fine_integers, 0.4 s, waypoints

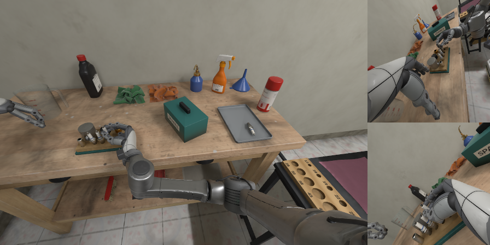R 564 224 248, 44 90 -1, 90 -44 6, 7, tips 17 39 134, 26 62 135, 7 62 135, -12 47 60. L 539 474 302, 0 0 -100, -58 82 -1, 104, tips 9 10 133, 25 -112 135, 6 -113 135, -11 -113 131. Base. Head -8 42. Camera 137 -8 647, 73 -10 -67, -14 -99 0
56441,22405,24791,-15271,-10161,-15687,668,1673,3940,13387,2554,6247,13501,702,6208,13481,-1151,4674,6027,53895,47446,30240,-9483,29911,-71,10370,876,999,13307,2488,-11241,13486,648,-11264,13530,-1137,-11322,13130,0,0,0,-1382,7336

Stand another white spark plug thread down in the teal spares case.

56361,22460,24107,-15078,-9877,-15769,0,1674,5546,12793,2380,5468,13188,618,5491,13151,-1154,4681,6029,53881,47433,30253,-9483,29909,-58,10370,877,991,13309,2492,-11245,13485,648,-11258,13531,-1139,-11325,13129,3,1,4,-1377,7334
